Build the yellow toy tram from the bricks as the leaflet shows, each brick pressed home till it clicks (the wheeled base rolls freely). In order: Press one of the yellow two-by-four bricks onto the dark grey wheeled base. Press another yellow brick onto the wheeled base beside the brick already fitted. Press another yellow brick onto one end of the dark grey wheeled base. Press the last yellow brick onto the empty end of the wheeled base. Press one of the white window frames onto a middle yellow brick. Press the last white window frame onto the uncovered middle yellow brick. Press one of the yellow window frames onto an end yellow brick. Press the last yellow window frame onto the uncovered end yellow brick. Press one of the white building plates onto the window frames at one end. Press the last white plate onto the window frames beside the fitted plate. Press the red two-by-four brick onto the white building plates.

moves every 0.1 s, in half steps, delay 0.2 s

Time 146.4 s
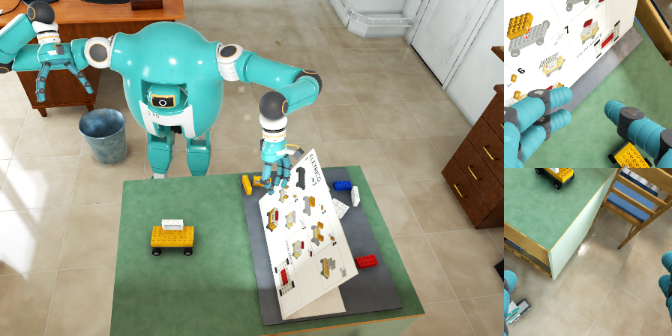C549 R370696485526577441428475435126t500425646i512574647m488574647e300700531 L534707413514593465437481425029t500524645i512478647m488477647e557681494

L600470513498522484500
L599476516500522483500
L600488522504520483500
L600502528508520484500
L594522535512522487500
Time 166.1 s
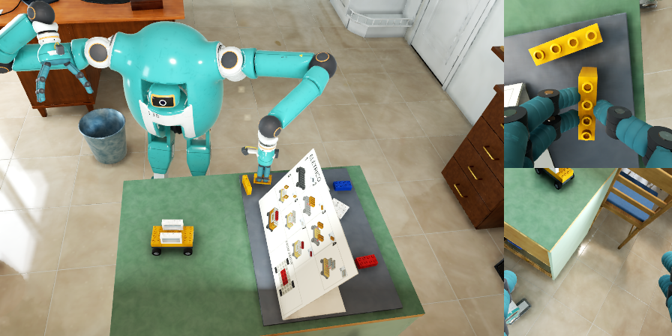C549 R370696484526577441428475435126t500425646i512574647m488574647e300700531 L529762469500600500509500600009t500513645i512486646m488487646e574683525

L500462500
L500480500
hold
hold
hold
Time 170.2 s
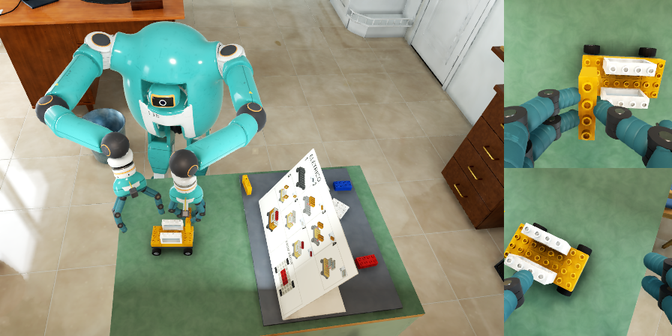C549 R437744405524588460415500448100t500441645i512558647m488558647e362703472 L470741407500600500400500497009t500513645i512486646m488487646e514694466

R505536496 L499536498500504496500
R503534497500498500500 L499540498
R502526499 L500538500
R500514500 L500534500
R500506500 L500528500
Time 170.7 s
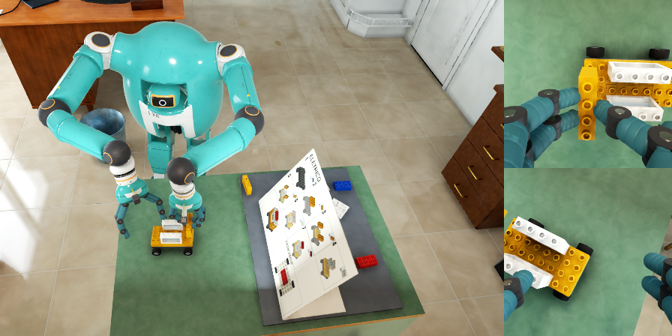C549 R438752404525588461416500445100t500441645i512558647m488558647e363706472 L470749406504600500400504499009t500513645i512486646m488487646e512698466

L500518500
hold
hold
hold
L500502500501500497500
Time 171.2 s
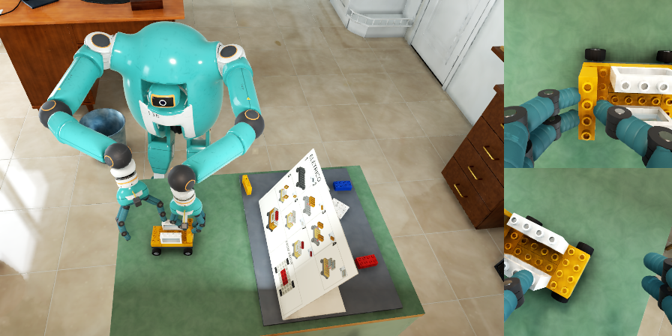C549 R438754404525588461416500445100t500441645i512558647m488558647e363707472 L470755406504600500400504499009t500513645i512486646m488487646e513701466

R500502500
R500504500 L500504500
R500504500 L500506500t500475486m500523489
R500504500 L500506500
R500506500 L500506500
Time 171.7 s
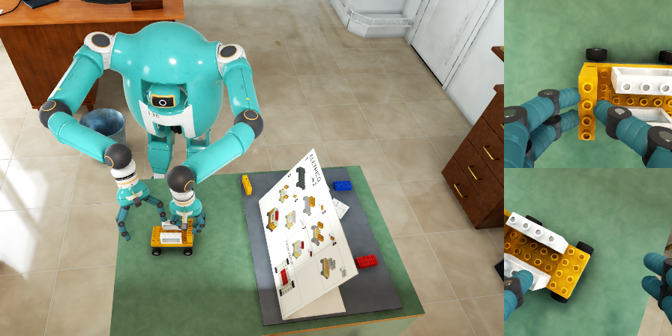C549 R438754404525588461416500445100t500441645i512558647m488558647e363708472 L470756406505600500400505499009t500513645i512486646m488487646e512701466

L500508500
L500510500
L500512500
L500514500
L503516501
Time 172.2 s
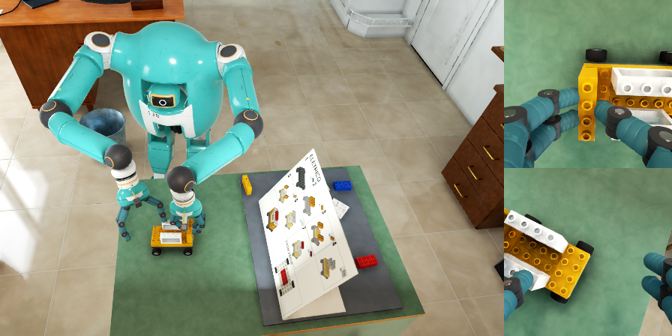C549 R438755404525588461416500445100t500441645i512558647m488558647e363708472 L470756406505600500400505499009t500513645i512486646m488487646e512701466

L503518501
hold
hold
L500510500
L500506500
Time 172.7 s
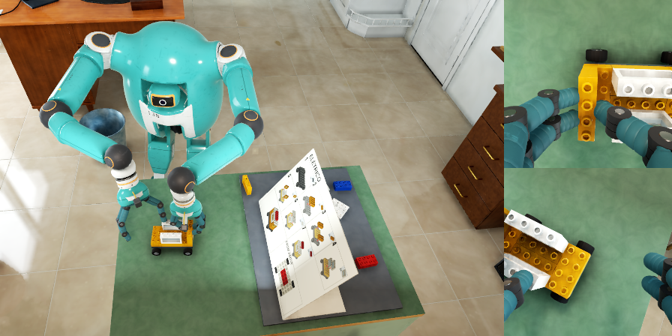C549 R438755404526588461416500445100t500441645i512558647m488558647e363708472 L470757406505600500400505499009t500513645i512486646m488487646e512702466

L500504500
L500500500
hold
hold
hold
hold
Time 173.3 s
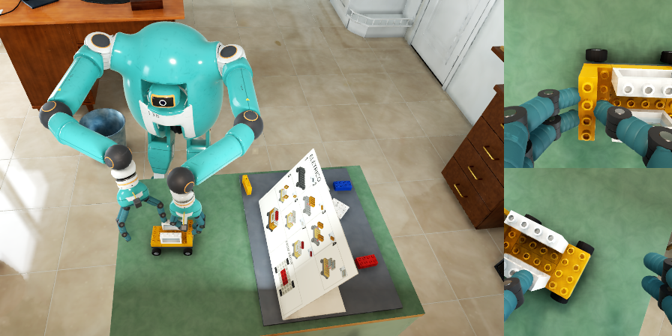C549 R438755404526588461416500445100t500441645i512558647m488558647e363708472 L470757406505600500400505499009t500513645i512486646m488487646e512702466

L501502502
hold
hold
hold
R500476500 Lt500487494i500511495m500512495
R499448503 Lt500501500i500501500m500501500
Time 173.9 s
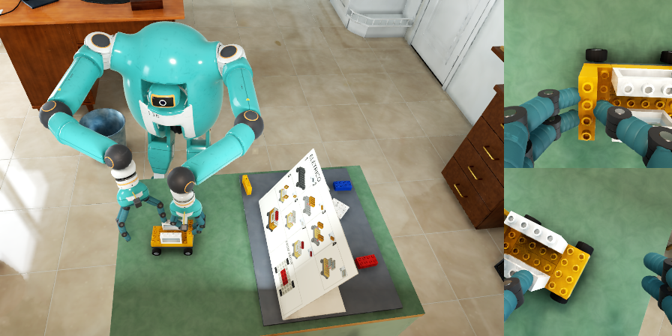C549 R438755404525588461416500445100t500441645i512558647m488558647e363708472 L470757406505600500400505499009t500513645i512486646m488487646e512701466

R490424517501500502500 L500500500t500501500i500499500m500499500
R480416536504500505500 Lt500502500i500497500m500497500
R465416553506500509500 L500498500t500502500i500496500m500496500
R457424565509500511500 L500494500t500507500i500492500m500492500
R453430571509500511500 L500476500t500507500i500494500
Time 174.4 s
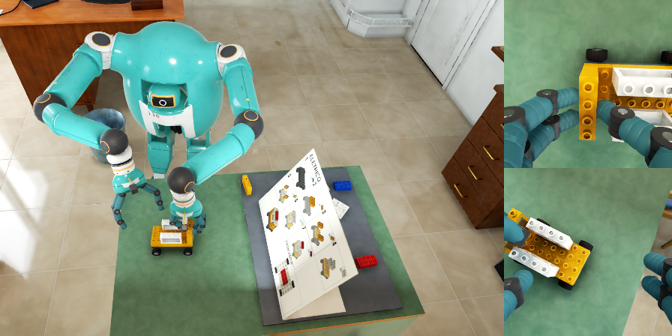C549 R436740408524589461416499445100t500441645i512558647m488558647e361700472 L470757406505600500400505499014t500516645i512484646m488485647e512701466

R452432573509500511500 L500458500494500502500
R448434575510502513500 L503452503478496509500m500498500
R449440577507502512500 L509458511466492516500
R447456582506500510500 L526474543473488513500
R442476586503500507500 L543490575488486507500
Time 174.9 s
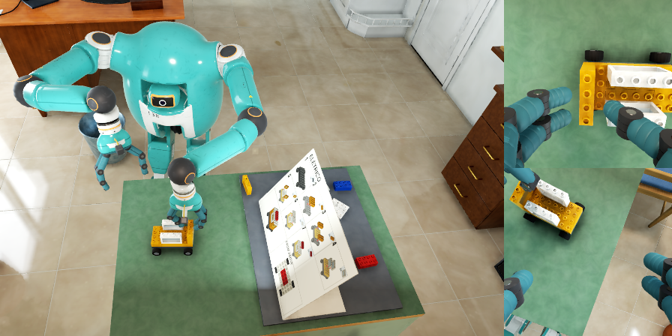C549 R422720426514593467416494446100t500441645i512558647m488558647e349687476 L470749406503600493400503498028t500523645i512478646m488477647e517698467

R437496590491502504500 L549498588495484504500
R439512589480502499500 L548502591494484502500
R450520574480500498500 L548506593491486504500
R466522550484500498500 L549510588486486503500
R485516526493500499500 L540512566488488503500
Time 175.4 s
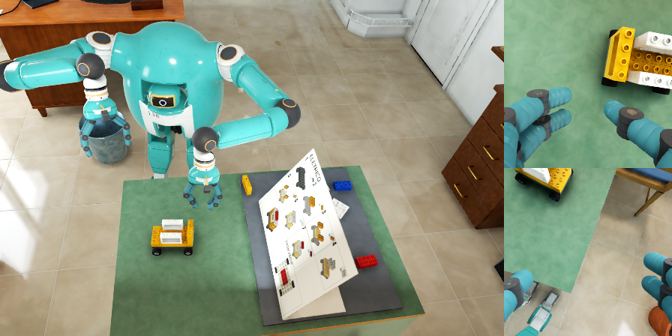C549 R407714449510592461416487448100t500441645i512558647m488558647e331683487 L481746424498597477401494485029t500523645i512477646m488477647e544698479

L524514544492494501500
L511510521496498502500
L503504507
R500500500
hold
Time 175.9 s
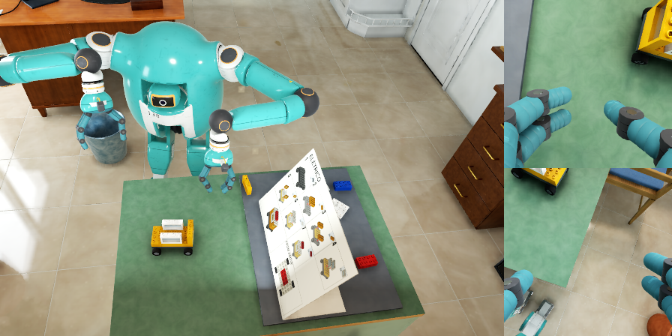C549 R402717456511588454416484448100t500441645i512558647m488558647e324684493 L489748440497594467403489477029t500523645i512477646m488477647e558697492

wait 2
R500500500 B500502498
B498508491
B496516482
B495523473
B494528468
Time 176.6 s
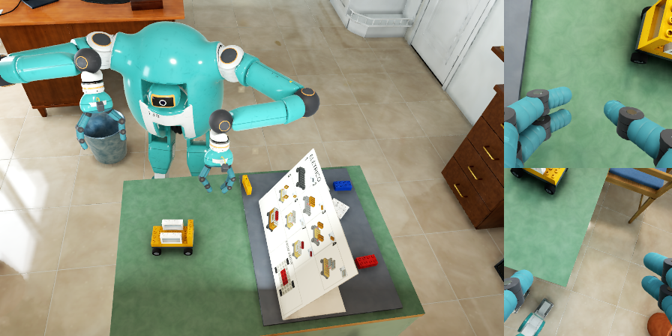C549 R402717457511588455415484449100t500441645i512558647m488558647e325684495 L489748440497595468403490478029t500523645i512477646m488477647e559697491

B494531465
B494530466
B494527469
B495522475
B497514483
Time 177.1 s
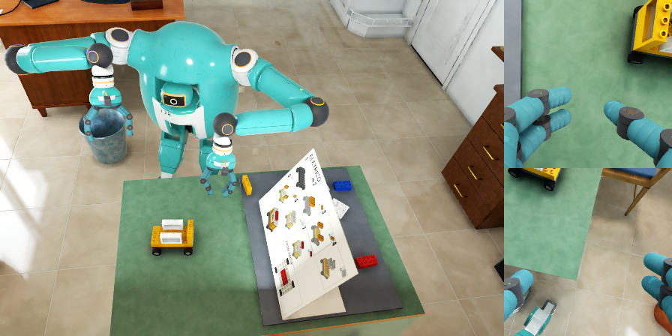C549 R406717464505588454410484460100t500441645i512558647m488558647e333684511 L490748437493595468401489490029t500523645i512477646m488477647e565697479

B499506493
hold
hold
hold
hold
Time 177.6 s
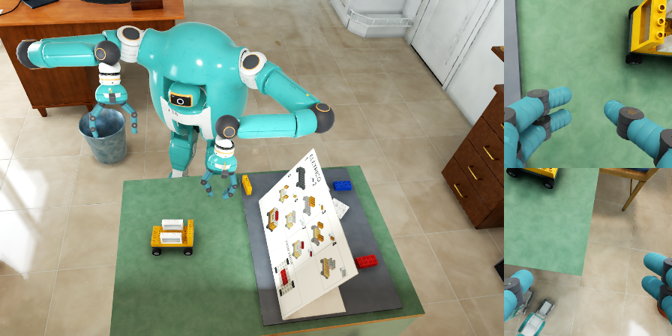C549 R408717467503588453408484465100t500441645i512558647m488558647e337684517 L490748435491595469401489495029t500523645i512477646m488477647e568697474

hold
hold
hold
L516494517506496500500
L533486538513490499500
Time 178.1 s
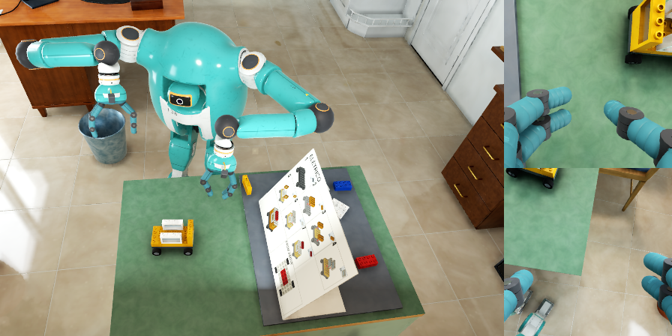C549 R407717467503588453408484464100t500441645i512558647m488558647e337684517 L490748435491595469401489495029t500523645i512477646m488477647e567697474

L552486559520486496500
L564492573524484495500
L569496580522482495500
L568504578520480496500
L559526567523482497500
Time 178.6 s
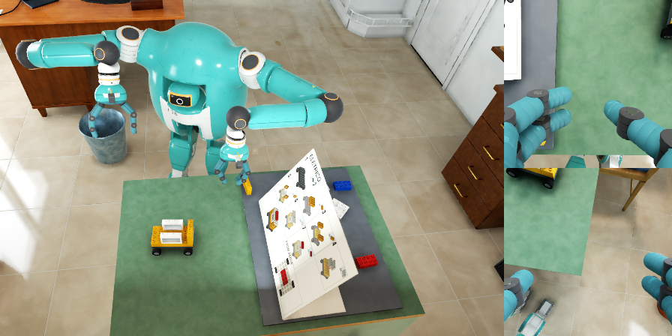C549 R407717467503588453408484464100t500441645i512558647m488558647e337684517 L503746450497598483402494483029t500523645i512477646m488477647e575692481

L547546552525486498500
L527552530518492497500
L511546511
L503528501
L500510500
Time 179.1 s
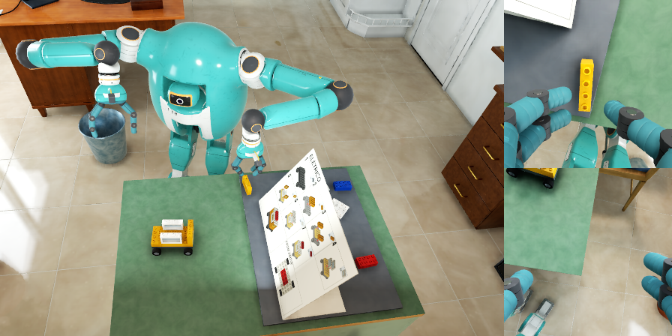C549 R407717467503588453408484465100t500441645i512558647m488558647e337684517 L515755464500600500405500470029t500523645i512477646m488477647e584688493

hold
hold
L502512499
L502526499
L502536499
L499538498
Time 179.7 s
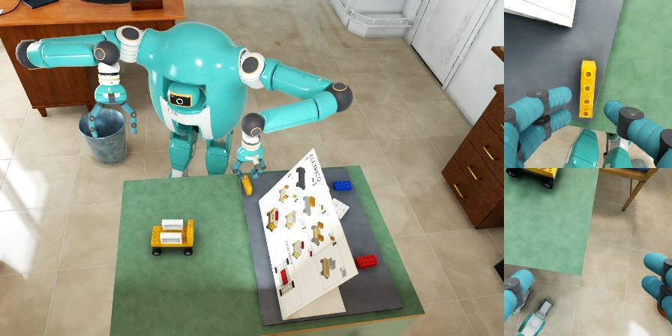C549 R407717467503588453408484465100t500441645i512558647m488558647e337684517 L515758464500600500405500470029t500523645i512477646m488477647e584690492

L499530498
L500520500
Le500496500
L500502500
hold
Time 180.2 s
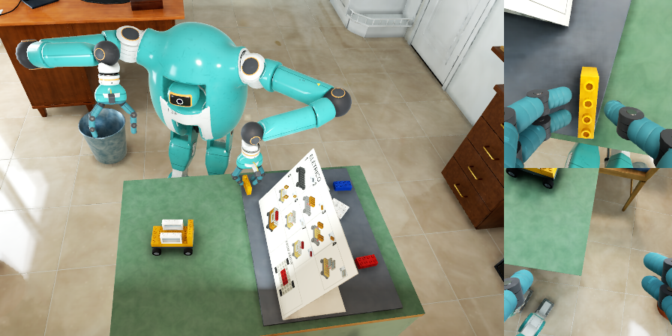C549 R407717467503588453408484464100t500441645i512558647m488558647e337684517 L516767464500600500405500470029t500523645i512477646m488477647e584694491

hold
Lt500497501i500503501m500505500
Lt500496501i500504501
Lt500495500i500504500m500505500
Lt500494500i500506500m500505500
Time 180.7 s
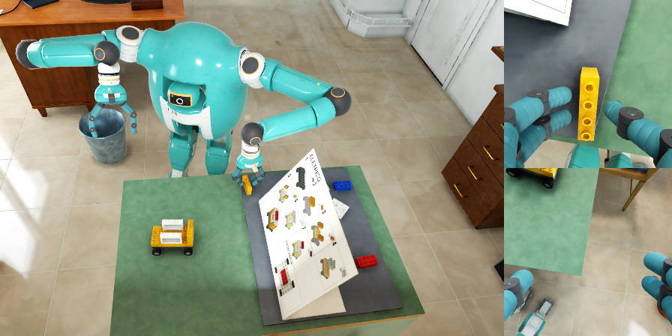C549 R407717467503588453408484464100t500441645i512558647m488558647e337684517 L516767464500600500405500470028t500523645i512478646m488478647e584694491

Lt500494500i500506500m500505500
Lt500495500i500505500m500505500
Lt500495500i500506500m500506500
Lt500494497i500505498m500505498
Lt500484492i500512494m500512494
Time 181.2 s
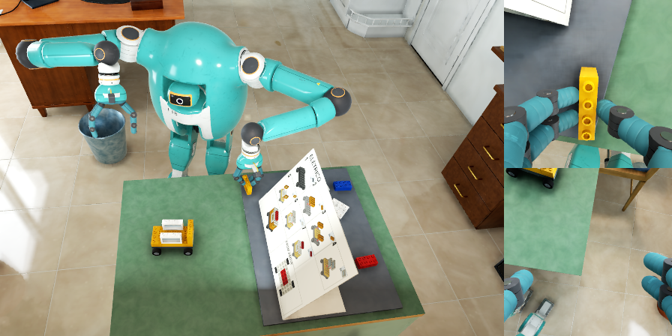C549 R407717467503588453408484464100t500441645i512558647m488558647e337684517 L516767464500600500405500470013t500515646i512485647m488485647e584693491

Lt500475486i500519491m500519491
L500498500t500474485i500520490m500520490
L500484500t500474485i500521490m500521490
L500466500
L500448500
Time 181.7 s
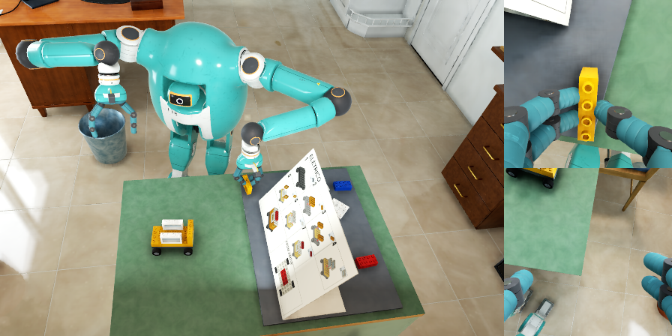C549 R407717467503588453408484465100t500441645i512558647m488558647e337684517 L516766464500600500405500470009t500513645i512486646m488486646e584693491

L500440500
L500446500
L501462502
L500480500
hold
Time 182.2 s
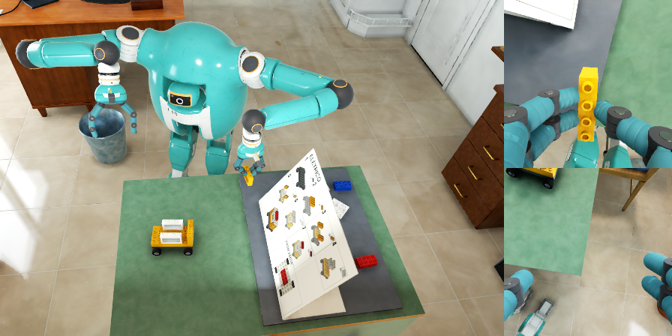C549 R407717467503588453408484465100t500441645i512558647m488558647e337684517 L516753464500600500405500470009t500513644i512486646m488486646e584688493

hold
hold
R513488488502508495500 L489476500497490503500
R529478475504518488500 L478448500493478505500
R551480456507530480500 L469424498491464506500
R567488441509540475500 L459412495489454509500
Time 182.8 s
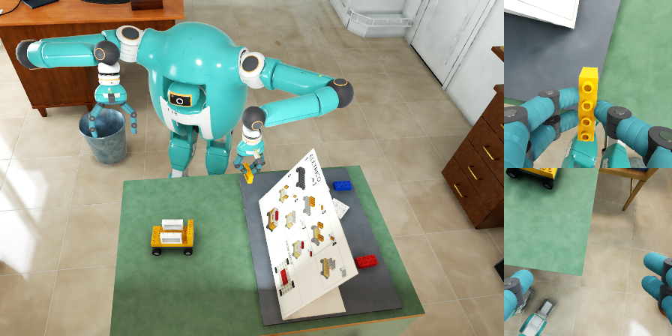C549 R408716466503589454407486467100t500441645i512558647m488558647e338684516 L515749464499600499406499467009t500513644i512486646m488486646e584686493

R574492433510546472500 L455404495487450512500
R577492434510548472500 L455402497488448513500
R576492437511548474500 L454404497491448515500e472470473
R575494435509548475500 L454404497491448515500
R573502436505548474500 L452404494492448516500
